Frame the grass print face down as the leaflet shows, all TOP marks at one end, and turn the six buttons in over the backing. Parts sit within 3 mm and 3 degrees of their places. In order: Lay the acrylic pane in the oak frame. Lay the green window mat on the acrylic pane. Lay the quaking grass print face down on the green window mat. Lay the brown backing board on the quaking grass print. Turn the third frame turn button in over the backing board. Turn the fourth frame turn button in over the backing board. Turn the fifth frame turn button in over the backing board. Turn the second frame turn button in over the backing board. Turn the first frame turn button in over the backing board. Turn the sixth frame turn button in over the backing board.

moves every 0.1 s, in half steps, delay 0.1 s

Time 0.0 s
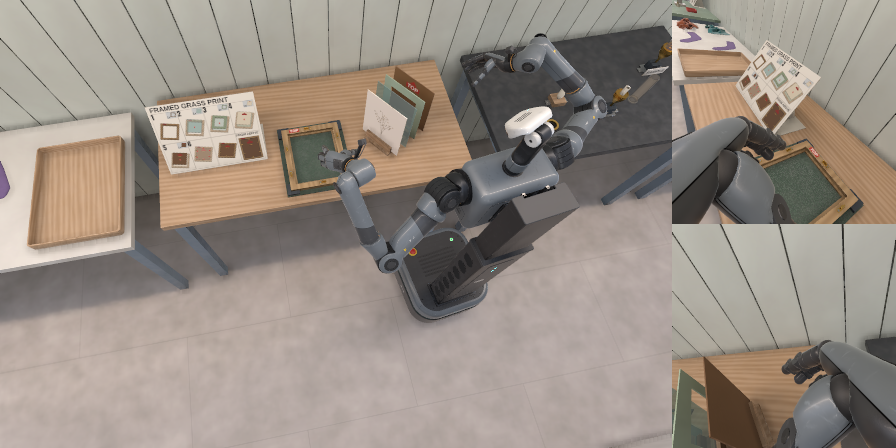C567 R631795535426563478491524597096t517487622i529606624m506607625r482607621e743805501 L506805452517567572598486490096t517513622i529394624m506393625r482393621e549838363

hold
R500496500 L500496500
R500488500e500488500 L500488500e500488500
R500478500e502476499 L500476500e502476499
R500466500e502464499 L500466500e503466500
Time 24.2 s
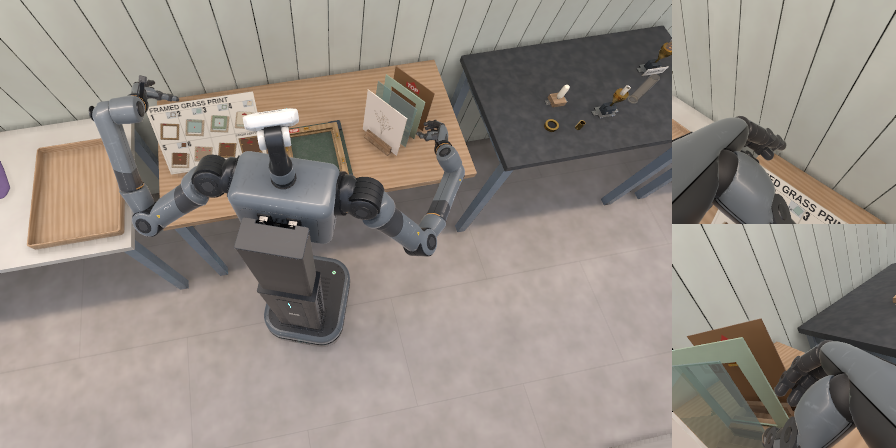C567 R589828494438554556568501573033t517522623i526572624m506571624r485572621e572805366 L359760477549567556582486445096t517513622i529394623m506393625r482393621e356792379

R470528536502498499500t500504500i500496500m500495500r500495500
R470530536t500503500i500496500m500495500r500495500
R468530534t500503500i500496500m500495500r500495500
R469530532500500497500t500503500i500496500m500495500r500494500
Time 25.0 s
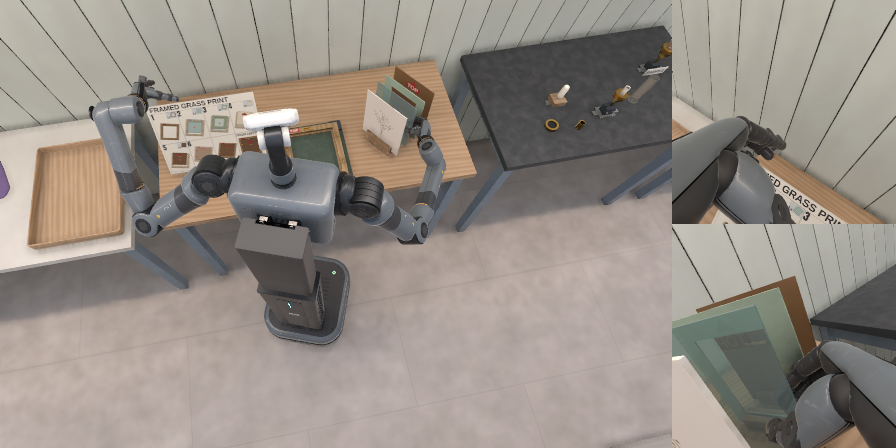C567 R576840509438555556567500574013t517531623i525562625m506559625r486558621e567810379 L359760477549567556582486445096t517513622i529394623m506393625r482393621e356792378

R496504505t500504500i500495500m500495500r500495500
Rt500504500i500495500m500495500
R502500499t500504500i500495500
Rt499500500i500495500
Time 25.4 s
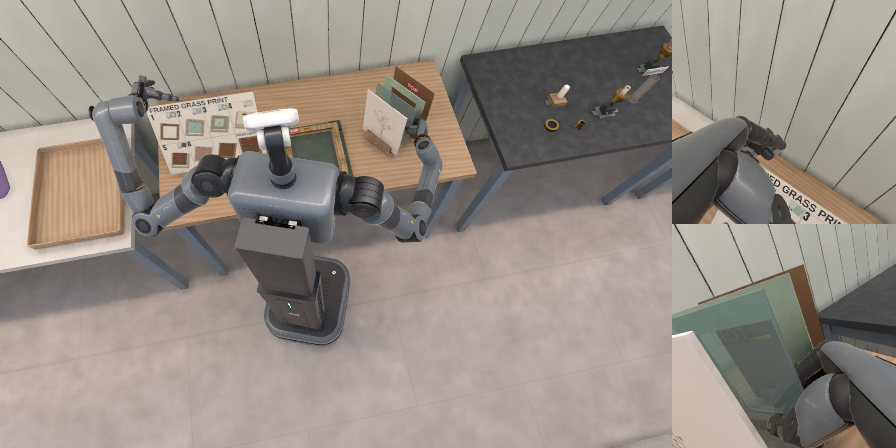C567 R575842510438555556567500574003t517535624i524557625m506553625r487552622e566811380 L359760477549567556582486445096t517513622i529394623m506393625r482393621e356792379

Rt500506498i500497499m500498499r500496499
R500496500t502518493i499492496m500494497
R500480500t504529487i499487493m500491495r500495498
R502460499t504530486i499486493m500490495r500494497
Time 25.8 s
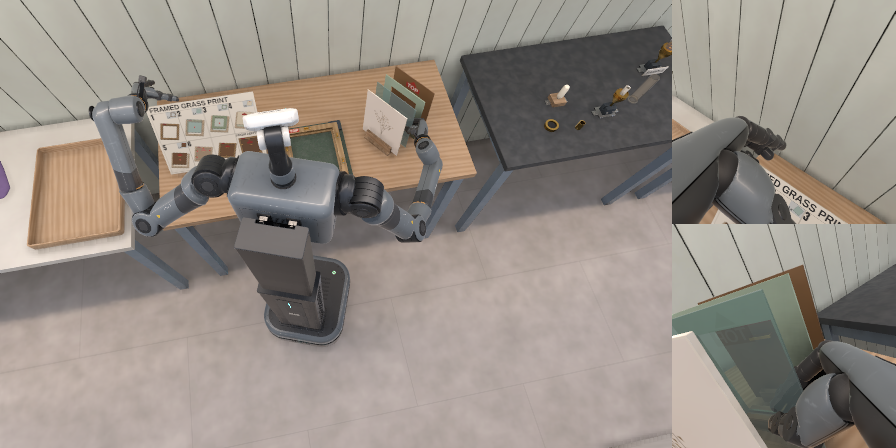C567 R575842510438555556567500574000t517537623i524553624m506552625r487551622e566811380 L359760478549567556582486445096t517513622i529394623m506393625r482393621e356792378

R502444499t504530486i499486493m500490495
R500434500
R500422500r500495498e529476495
R499414498t505529486i499485493r500497498
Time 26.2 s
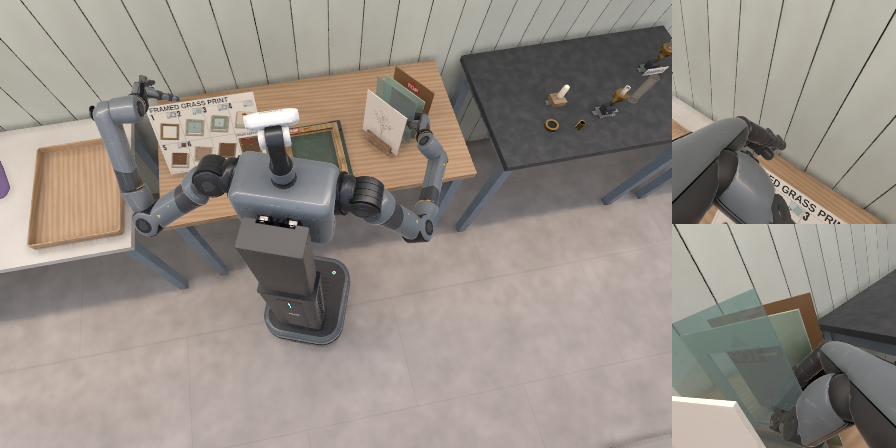C567 R575831510438555556567500574000t517538623i524552624m506551625r487550621e572806378 L359760478549567556582486445096t517513622i529394623m506393625r482393621e356792379

R497406500
R498400501
R497396502498498501500i499482492m500491495r500500501
R494392502e529462518
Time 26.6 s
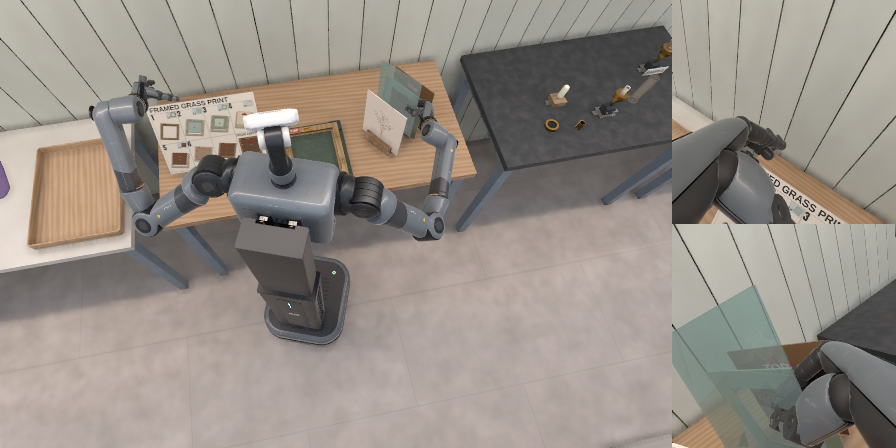C567 R574809510438555556567500574000t517539623i524554624m506551624r487548619e581797378 L359760478549567556582486445096t517513622i529394623m506393625r482393621e355792379

R491390505499500498500e526462520
R486390505498500497500r500498499
R484392505496498498500
R480392507496498498500
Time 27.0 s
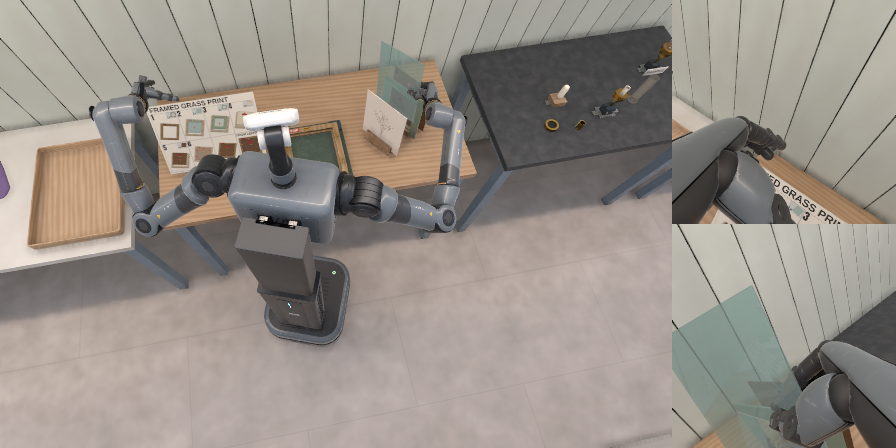C567 R572786511438557554566501575000t517539623i524553624m506551624r487549620e587787384 L359760478549567556582486445096t517513622i529394623m506393625r482393621e356792378

R472394509493498498500
R461398512491496495500e518442557
R444412513484494492500e511440570
R427432513478494491500
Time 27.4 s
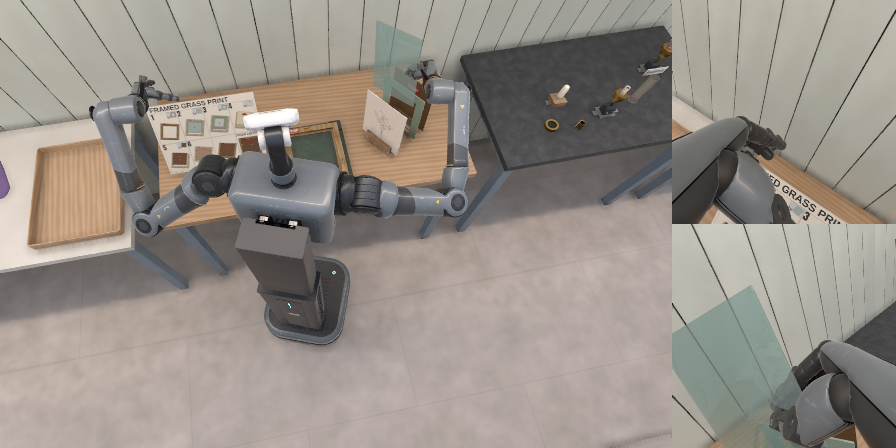C567 R566766513439561550565503576000t517539623i524553624m506551624r487548620e591777392 L359760477549567556582486445096t517513622i529394623m506393625r482393621e356792379

R416468509473494491500
R413506502467494490500
R415538495465492491500
R421556490467492493500
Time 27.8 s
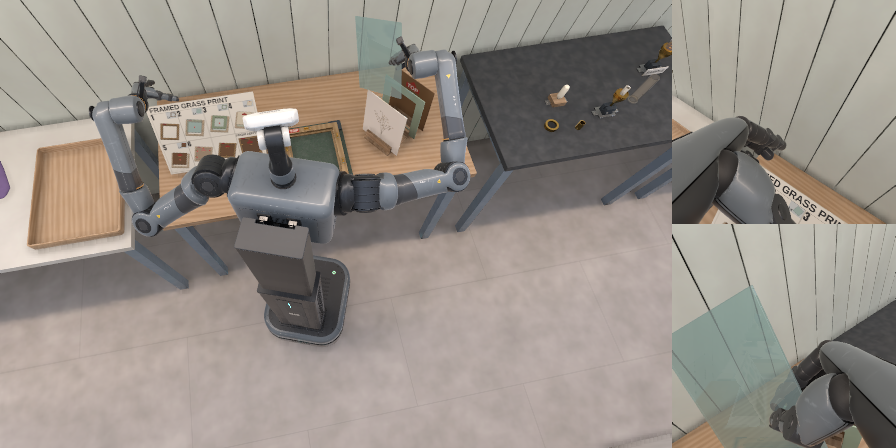C567 R549760515441574533562515577000t518539623i524553624m506551624r487548620e591766407 L359760478549567556582486445096t517513622i529394623m506393625r482393621e355792379

R428568485465494494500e473508551
R433574481464496495500i499482491r500499500
R433578478465496497500 L500500500
R433578476465494497500
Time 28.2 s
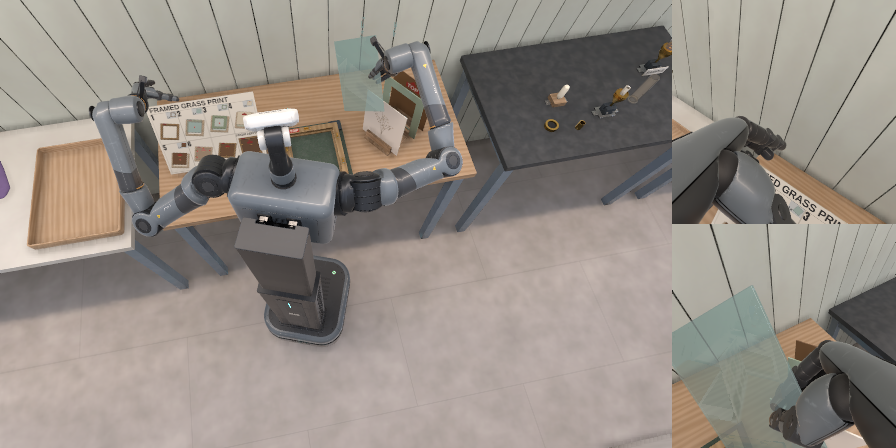C567 R533774511444582509560533573000t518539623i524553624m506551624r487548620e585766419 L359760478549567556582486445096t517513622i529394623m506393625r482393621e355792379

R434580473465496497500
R437580470465498497500
R438580469463498498500
R438578469463498498500e454532535
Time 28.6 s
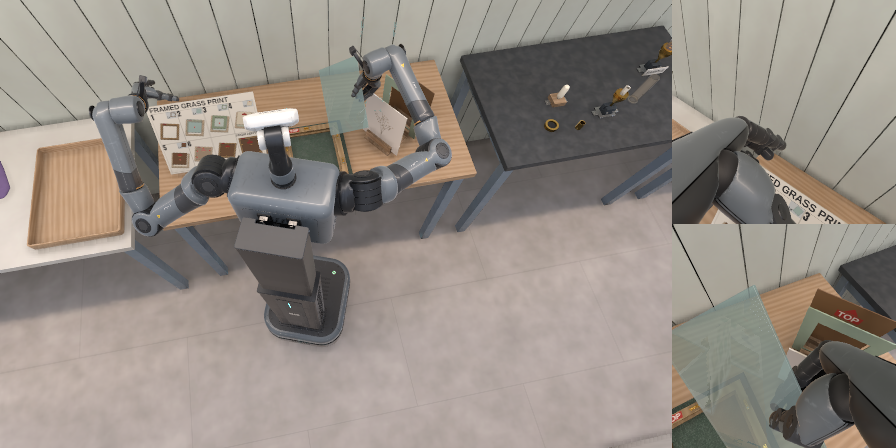C567 R518792505446583485559550564000t518539623i524553624m506551624r487549621e579770427 L359760478549567556582486445096t517513622i529394623m506393625r482393621e355792379

R437578470463498498500e454522535
R435580472463500498500e457508536
R432578474465502497500e455500540
R432578477465502497500e442508542
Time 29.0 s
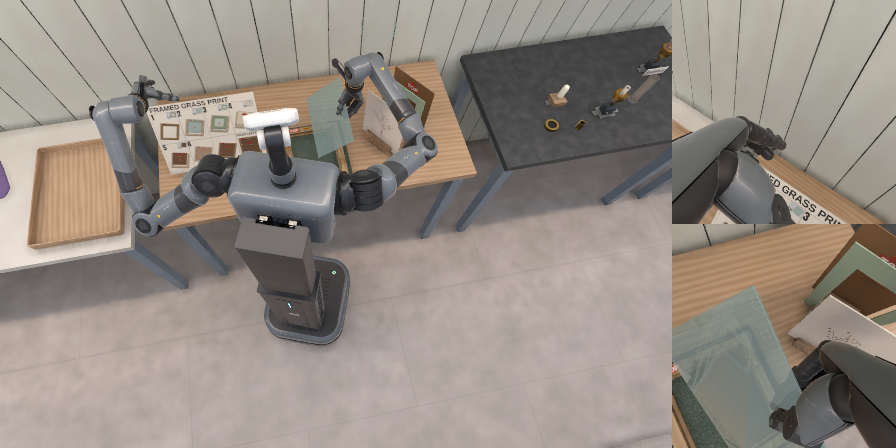C567 R504809498447576462559565548000t518539623i524553624m506551624r487549621e569774435 L359760478549567556582486445096t517513622i529394623m506393625r482393621e356792378

R433574486466502496500e430522537
R438568492469502496500e423522534
R455552497478500497500
R474534500483500498500
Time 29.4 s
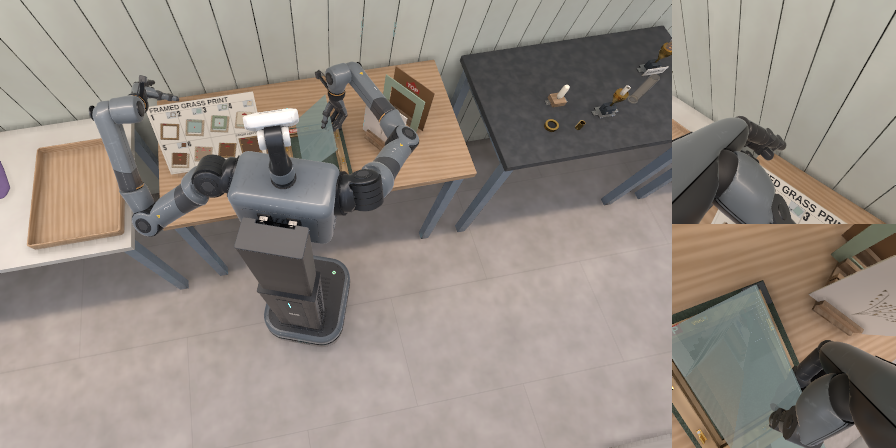C567 R489827494449564443562574527000t518539623i524553624m506551624r487549621e552777445 L359760478549567556582486445096t517513622i529394623m506393625r482393621e356792379

R492518499
hold
hold
hold
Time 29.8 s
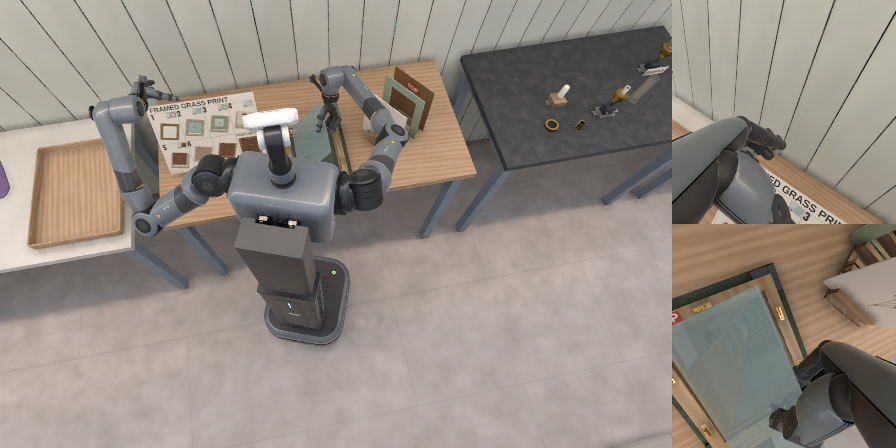C567 R487830494449561439562575523000t518539623i524553624m506551624r487549621e549778446 L359760478549567556582486445096t517513622i529394623m506393625r482393621e356792379

hold
R498498501
R494504499
R488516494504498502500
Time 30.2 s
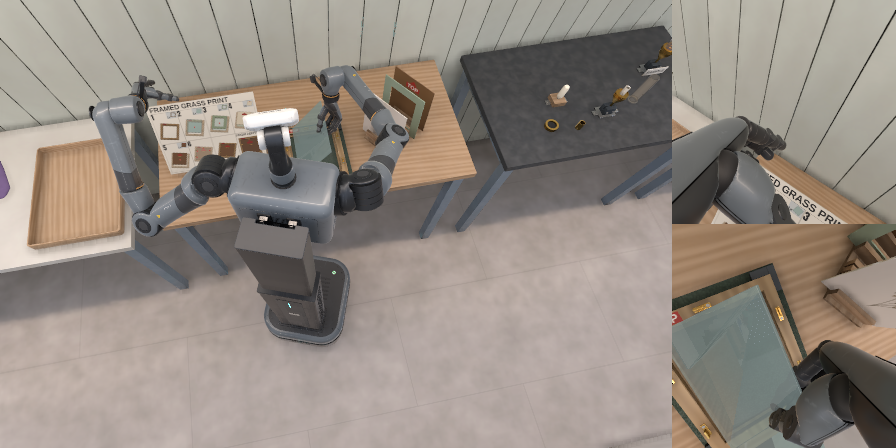C567 R486830495449561439562575523000t518539623i524553624m506551624r487549621e549778446 L359760478549567556582486445096t517513622i529394623m506393625r482393621e356792379

R484526489510498503500
R483528488510498503500
R487524490507498502500
R494522495
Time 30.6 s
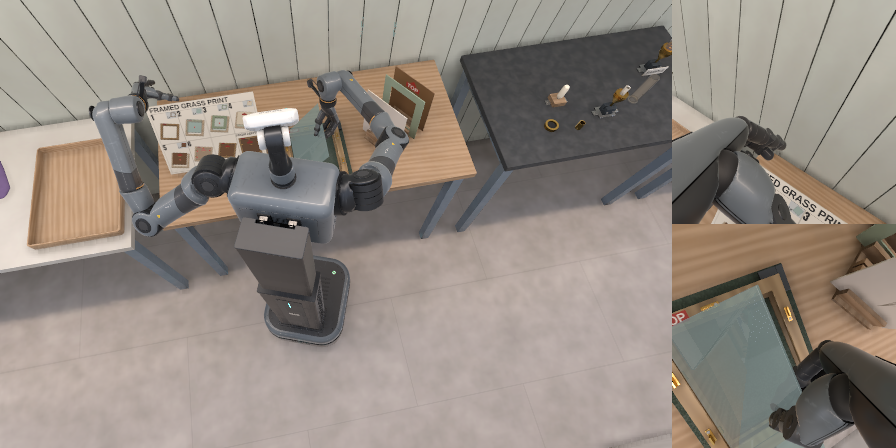C567 R483835493449564442561574528000t518539623i524553624m506551624r487549621e549780445 L359760478549567556582486445096t517513622i529394624m506393625r482393621e356792379

R499518496
R499514496
R501510494
R502506493
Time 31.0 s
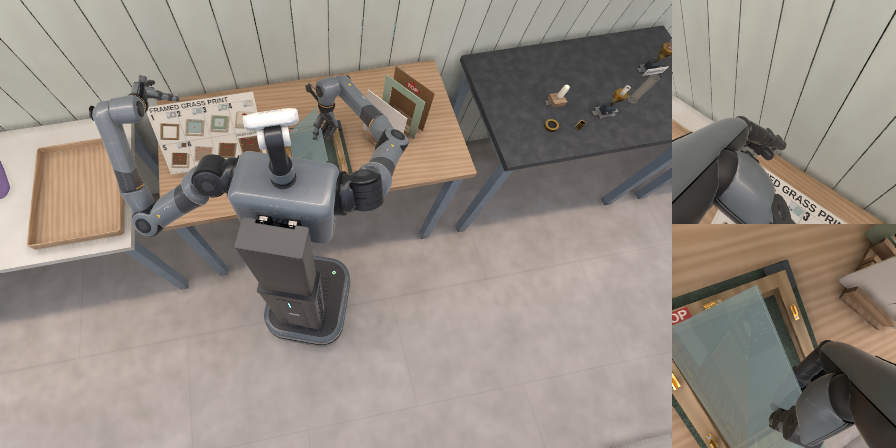C567 R482839492449564442561574529000t518539623i524553624m506551624r487549621e549782444 L359760478549567556582486445096t517513622i529394623m506393625r482393621e356792379

R500504497497500500500
R498506501494500499500
R496508505494500499500
R496506508494500499500
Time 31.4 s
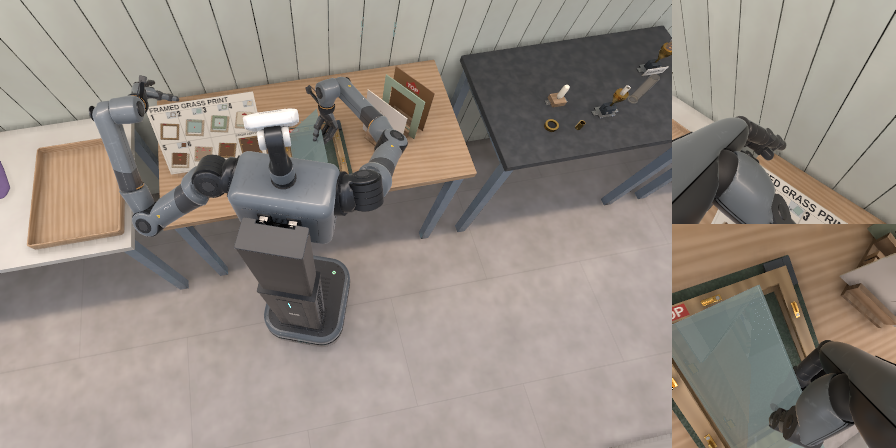C567 R482841491450563441561574528000t518539623i524553624m506551624r487549621e548783444 L359760478549567556582486445096t517513622i529394623m506393625r482393621e356792379

R494504505
R491502502t503529486r500499500
R493502500
hold
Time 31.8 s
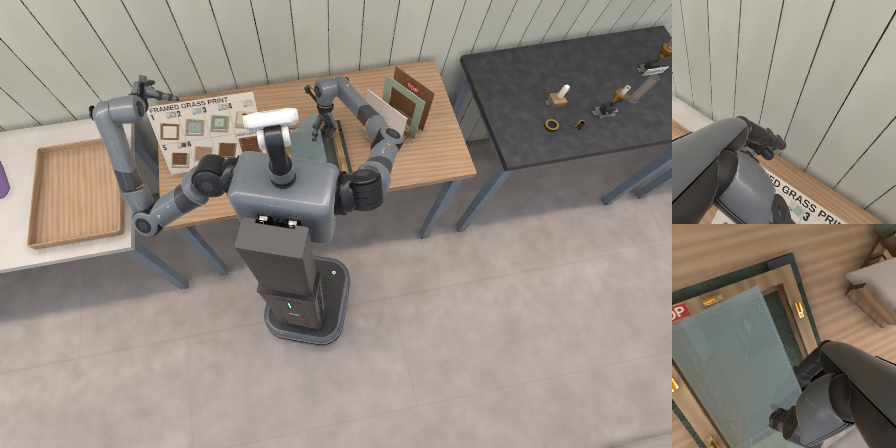C567 R481842492450562440561575526000t517539623i524553624m506551624r487549621e545782445 L359760478549567556582486445096t517513622i529394623m506393625r482393621e356792379

hold
hold
R497500500t501515494i499491496m500495498
R496498498t501500500i500499500m500499500r500501500
R498496497t500499500i500501500m500501500
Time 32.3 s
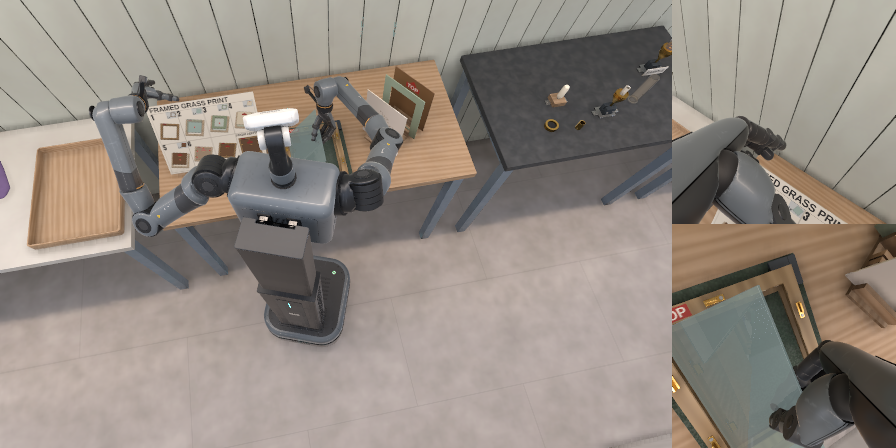C567 R481842493450562440562575526000t517538623i524554624m506551625r487548621e545782445 L359760478549567556582486445096t517513622i529394623m506393625r482393621e356792379

R503496498t500499500i500502500m500502500r500502500
R514494502t499499500i500502500m500503500r500503500
R525490503t500498500i500502500m500503500r500504500
R535488506t500492500i501508500m500511500r499513500
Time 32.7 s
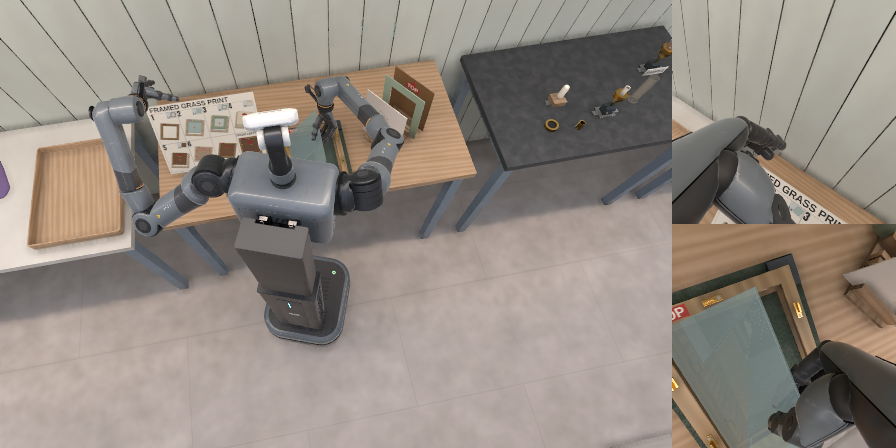C567 R482841493450562440561575526003t517536623i524557625m506554625r487551621e546782445 L359760478549567556582486445096t517513622i529394623m506393625r482393621e356792379

R542492508t500490500i501513499m500512499
R546500507t499493500i501513499m500510500r499508499
R547510509t499496500i501509499m500505500r499507500
R542524508i500501500m500502500
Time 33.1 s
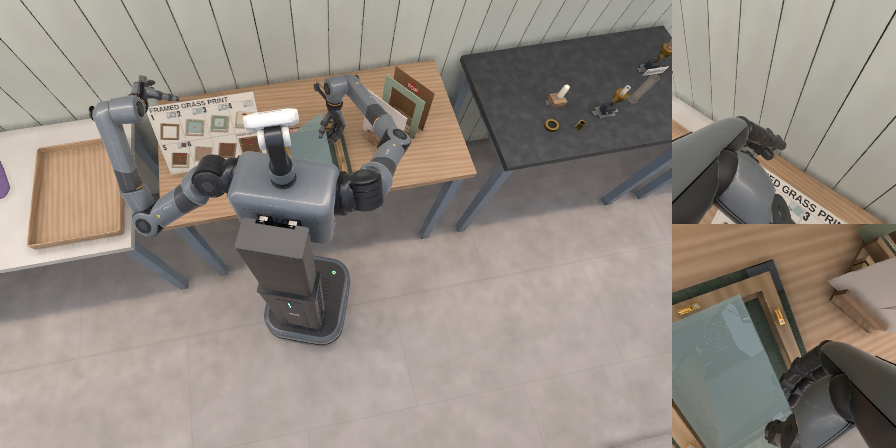C567 R491841494450562440561575526024t517527623i526570624m506567625r486562620e551781444 L359760478549567556582486445096t517513622i529394623m506393625r482393621e356792379

R536538508i500497501
R533550507i499494501
R528558506500500497500i499494500
R518560504503500488500
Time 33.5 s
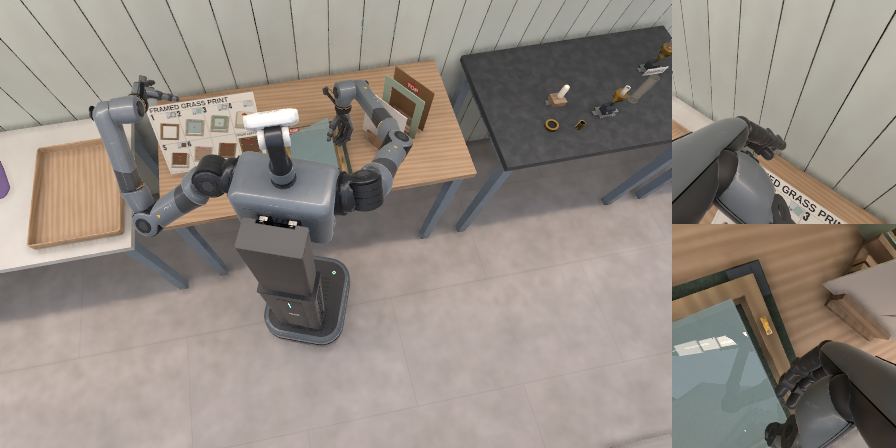C567 R500851496450562440562574526025t517526623i525568625m506568625r486567621e552783442 L359760478549567556582486445096t517513622i529394623m506393625r482393621e356792379

R510556503504500476500i500496499e471512505
R503544500508500468500 L499500498
R496536498509500465500
R493524498510500464500m500499500
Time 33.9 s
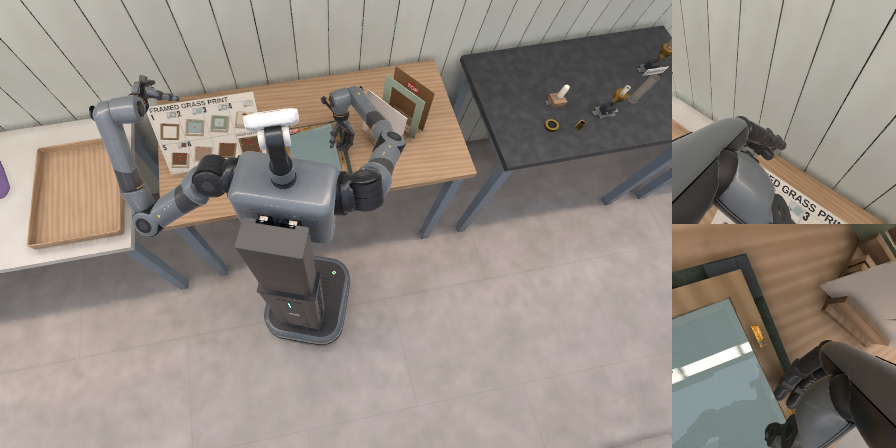C567 R502861496462572442574562528024t517526623i525566625m506568625r486567621e547784443 L359760478549567556582486445096t517513622i529394623m506393625r482393621e355792379

R492516499509500465500i500498500
R497506500506500478500
R504500502
R511500501i500501500
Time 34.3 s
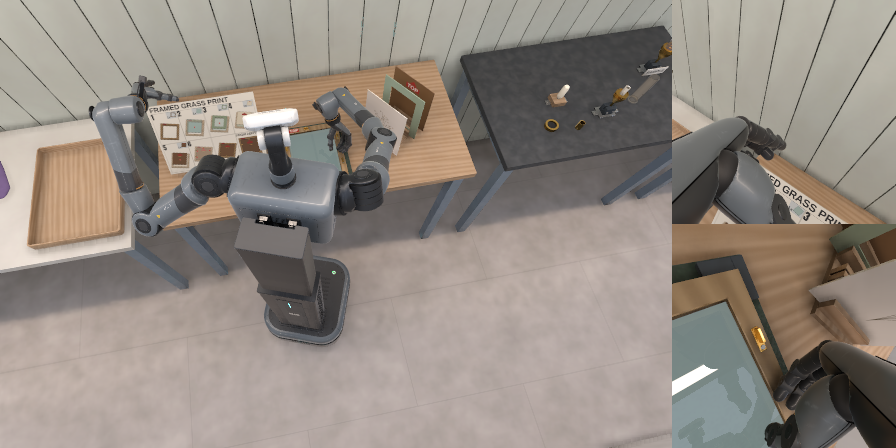C567 R501865496477580445584545530023t517526623i525565625m506567625r486567621e540783446 L359760478549567556582486445096t517513622i529394623m506393625r482393621e356792378

R514500502i500502500
R511500501
hold
hold
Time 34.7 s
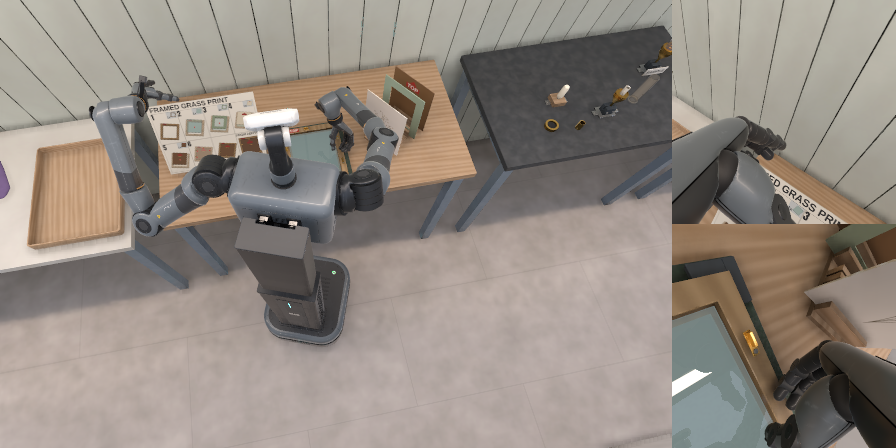C567 R504865497477580445584545530024t517526623i525567625m506567625r486567621e542783446 L359760477549567556582486445096t517513622i529394623m506393625r482393621e356792378

hold
R498500501
R502498499t500497500i500503500m500503500r500503500
R514492495506498505500
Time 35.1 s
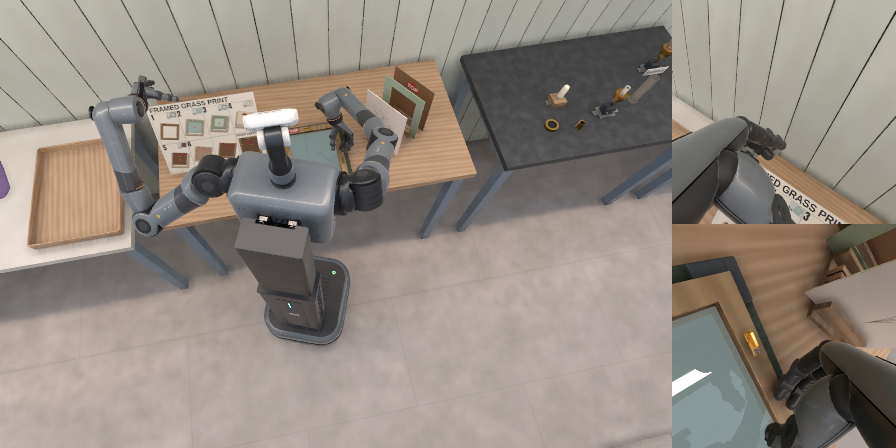C567 R503865497477580445584545530024t517526623i525567625m506567625r486567621e541783446 L359760477549567556582486445096t517513622i529394623m506393625r482393621e356792378

R527484486513496510500m500503500r500503500
R555478473518496517500
R577476459521494524500
R592478452525494526500 L504498499
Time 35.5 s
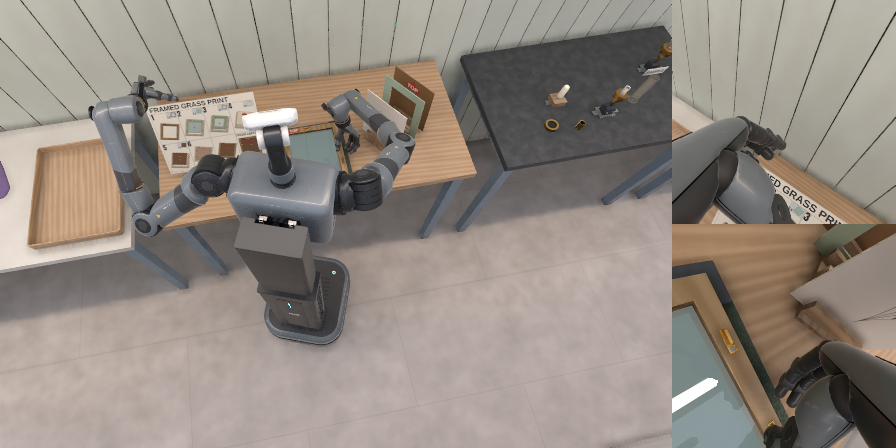C567 R512861493471584453579548538030t517523623i526570625m506570625r485570621e556782441 L359760478549567556582485445096t517513622i529394623m506393625r482393621e356792378

R598484450527496525500e623480390
R597488453529498521500e605472384
R595492457531500517500e586464383 L496500498
R593496464531504514500
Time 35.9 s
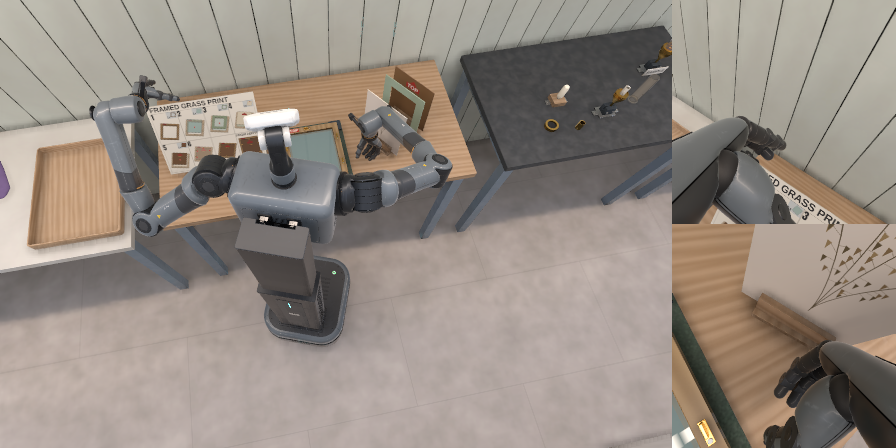C567 R532858483458586472570550551030t517523623i526570625m506570625r485570621e582778417 L360760478549567556582486444096t517513622i529394623m506393625r482393621e355792379

R594502471533506513500
R591502480535508509500
R586502487536508508500
R580502496535510506500
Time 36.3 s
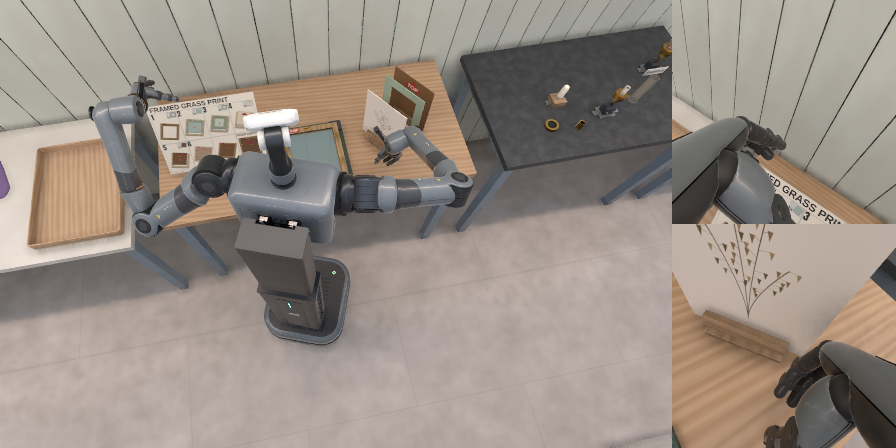C567 R551858478451587496569541560030t517523623i526570625m506570625r485570621e593768395 L359760477549567556582486445096t517513622i529394623m506393625r482393621e356792379

R578500503535510506500
R576496510536510505500
R573492517536510505500
R570486525536508505500
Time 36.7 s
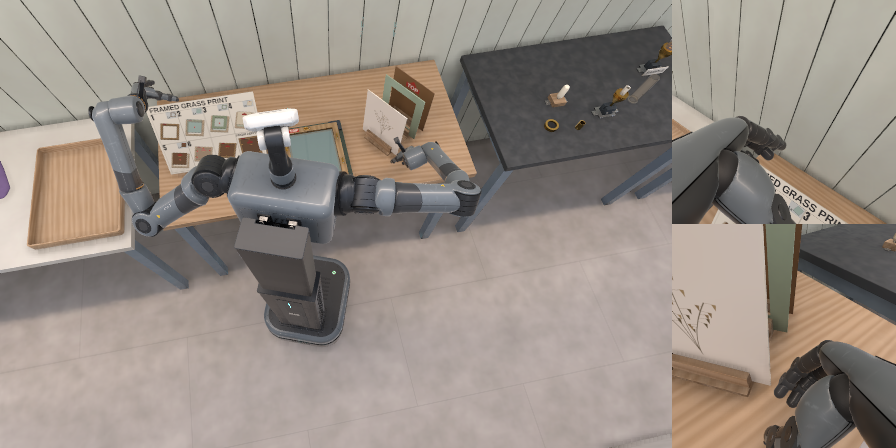C567 R570857480449582526573525564030t517523623i526570625m506570625r485570621e596760383 L359760477549567556582486445096t517513622i529394624m506393625r482393621e356792379

R568480533536506505500
R567474544536504505500
R567466552535502506500 L501500502
R565454561536498508500
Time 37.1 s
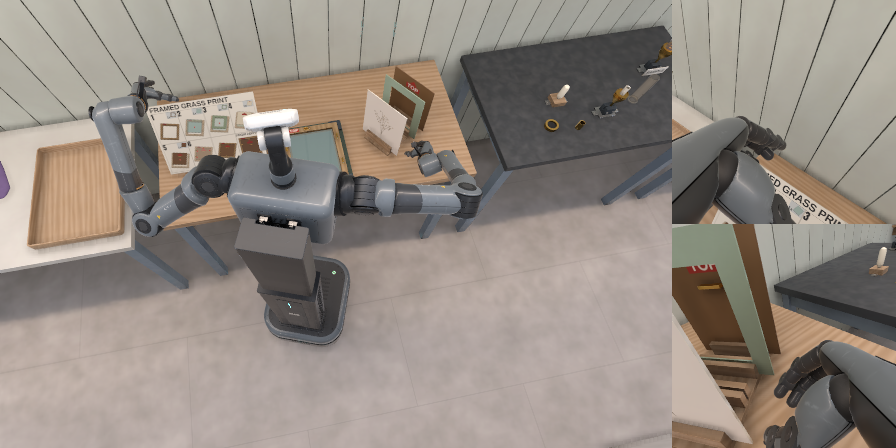C567 R583852488448572545574511566030t517523623i526570625m506570625r485570621e596760382 L359760477549567556582486445096t517513622i529394623m506393625r482393621e356792379

R561444566535494509500
R549442563530490510500
R541444559526488508500 L499500498
R525458546520490507500
